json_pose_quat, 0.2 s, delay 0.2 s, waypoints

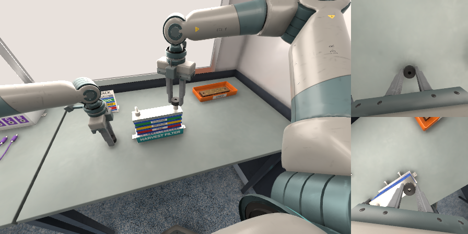R 545 -244 175, 0 0 -100, -80 -60 0, 38. L 604 55 17, 0 0 -100, 98 -19 0, 38. Base. Head -26 43. Camera 129 -38 520, 65 -32 -69, -44 -90 0
{"right": {"position": [0.545, -0.244, 0.175], "rotation": [0.000, 0.896, -0.445, 0.001], "gripper": 0.038}, "left": {"position": [0.604, 0.055, 0.017], "rotation": [0.001, -0.773, -0.635, 0.000], "gripper": 0.038}, "base": [0.000, 0.000, 0.000], "head": [-0.457, 0.752]}

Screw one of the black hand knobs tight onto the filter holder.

{"right": {"position": [0.545, -0.244, 0.173], "rotation": [0.001, 0.746, -0.666, 0.000], "gripper": 0.053}, "left": {"position": [0.603, 0.055, 0.016], "rotation": [-0.001, -0.771, -0.637, -0.001], "gripper": 0.029}, "base": [0.000, -0.001, 0.000]}
